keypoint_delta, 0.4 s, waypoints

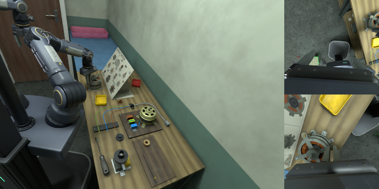R -305 685 960, 1 100 0, -56 0 -83, 9. L -627 440 885, 0 100 0, 100 0 -9, 110. Base. Camera 780, 11 61 78, 98 -18 0

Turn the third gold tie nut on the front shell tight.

R499500500503500514495499483 L499500500 B500500500
